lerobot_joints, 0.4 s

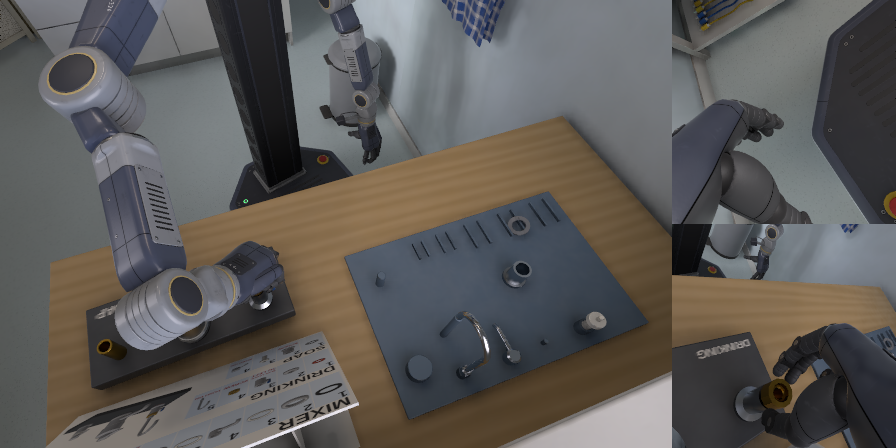R joints 35 79 -85 22 111 -105 -127, 545 -343 913, 0 0 -100, -43 90 0, 33, tips 15 23 125, 23 71 126, 6 71 125, -10 41 66, -22 39 60. L joints -11 -20 14 40 22 -13 -23, 82 240 435, -49 0 -87, -87 0 49, 96, tips 15 12 123, 21 -106 124, 4 -106 125, -13 -107 122, -28 -104 102. Torso joints 600. Base. Camera 812 -362 1505, -41 28 -86, 57 82 0
{"right_j1.pos": 34.5, "right_j2.pos": 79.1, "right_j3.pos": -85.4, "right_j4.pos": 21.7, "right_j5.pos": 110.9, "right_j6.pos": -104.6, "right_j7.pos": -126.7, "right_grip.pos": 35, "right_thumb_x.pos": 15.3, "right_thumb_y.pos": 22.9, "right_thumb_z.pos": 124.6, "right_index_x.pos": 23.3, "right_index_y.pos": 71.2, "right_index_z.pos": 125.7, "right_middle_x.pos": 6.2, "right_middle_y.pos": 71.3, "right_middle_z.pos": 125.3, "right_ring_x.pos": -9.6, "right_ring_y.pos": 40.6, "right_ring_z.pos": 65.5, "right_little_x.pos": -21.7, "right_little_y.pos": 39.3, "right_little_z.pos": 59.5, "left_j1.pos": -10.8, "left_j2.pos": -19.9, "left_j3.pos": 13.7, "left_j4.pos": 39.7, "left_j5.pos": 21.7, "left_j6.pos": -13.2, "left_j7.pos": -22.6, "left_grip.pos": 100, "left_thumb_x.pos": 15.0, "left_thumb_y.pos": 12.0, "left_thumb_z.pos": 123.1, "left_index_x.pos": 21.1, "left_index_y.pos": -105.7, "left_index_z.pos": 124.2, "left_middle_x.pos": 4.0, "left_middle_y.pos": -106.2, "left_middle_z.pos": 125.3, "left_ring_x.pos": -12.6, "left_ring_y.pos": -106.9, "left_ring_z.pos": 121.5, "left_little_x.pos": -28.2, "left_little_y.pos": -104.4, "left_little_z.pos": 102.2, "t1.pos": 600.3, "forward.pos": 0.0, "left.pos": 0.0, "turn_left.pos": 0.0}

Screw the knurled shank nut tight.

{"right_j1.pos": 34.9, "right_j2.pos": 79.0, "right_j3.pos": -85.1, "right_j4.pos": 22.0, "right_j5.pos": 111.0, "right_j6.pos": -104.3, "right_j7.pos": -125.9, "right_grip.pos": 25, "right_thumb_x.pos": 15.3, "right_thumb_y.pos": 28.0, "right_thumb_z.pos": 124.6, "right_index_x.pos": 23.3, "right_index_y.pos": 65.2, "right_index_z.pos": 125.7, "right_middle_x.pos": 6.2, "right_middle_y.pos": 66.3, "right_middle_z.pos": 125.3, "right_ring_x.pos": -9.6, "right_ring_y.pos": 40.6, "right_ring_z.pos": 65.3, "right_little_x.pos": -21.5, "right_little_y.pos": 39.4, "right_little_z.pos": 59.6, "left_j1.pos": -10.8, "left_j2.pos": -19.9, "left_j3.pos": 13.7, "left_j4.pos": 39.7, "left_j5.pos": 21.7, "left_j6.pos": -13.2, "left_j7.pos": -22.6, "left_grip.pos": 100, "left_thumb_x.pos": 15.0, "left_thumb_y.pos": 12.0, "left_thumb_z.pos": 123.1, "left_index_x.pos": 21.1, "left_index_y.pos": -105.7, "left_index_z.pos": 124.2, "left_middle_x.pos": 4.0, "left_middle_y.pos": -106.2, "left_middle_z.pos": 125.3, "left_ring_x.pos": -12.6, "left_ring_y.pos": -106.9, "left_ring_z.pos": 121.5, "left_little_x.pos": -28.2, "left_little_y.pos": -104.4, "left_little_z.pos": 102.2, "t1.pos": 600.3, "forward.pos": 0.0, "left.pos": 0.1, "turn_left.pos": 0.0}
